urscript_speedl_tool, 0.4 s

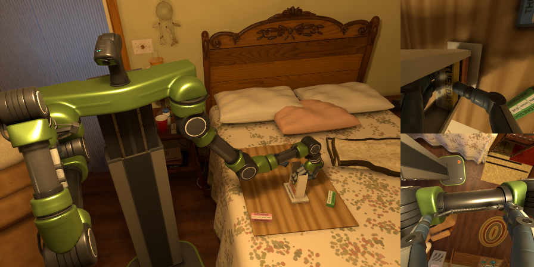R -414 471 580, 0 100 0, 37 0 -93, 126, tips 0 -75 146, 12 74 147, -12 74 147. L 474 1051 1078, -29 96 -2, 95 29 6, 28, tips 0 -14 129, 12 -59 149, -12 -59 149. Base. Camera 1881, -4 55 83, 100 7 0

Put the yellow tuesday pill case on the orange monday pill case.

speedl(in_tool([0.000, 0.000, 0.000, 0.00, 0.00, 0.00]), a=5) # right
rq_move(0) # right
set_thumb([0.000, 0.000, 0.000]) # right
set_index([0.000, 0.000, 0.000]) # right
set_middle([0.000, 0.000, 0.000]) # right
speedl(in_tool([-0.001, 0.005, 0.014, 0.00, 0.00, 0.00]), a=5) # left
rq_move(229) # left
set_thumb([0.000, 0.000, 0.000]) # left
set_index([0.000, 0.000, 0.000]) # left
set_middle([0.000, 0.000, 0.000]) # left
set_base([0.000, 0.000, 0.000])
